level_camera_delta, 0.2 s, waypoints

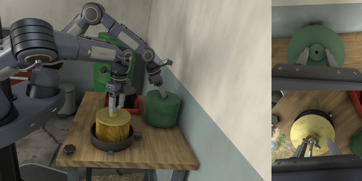R -39 374 695, 0 100 0, 51 0 86, 58. L 192 368 888, 50 87 -4, -9 0 -100, 45. Base. Camera 526, 5 38 92, 99 -12 0

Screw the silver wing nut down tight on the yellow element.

R484500513500494501501 L500500500500500500490 B500500500
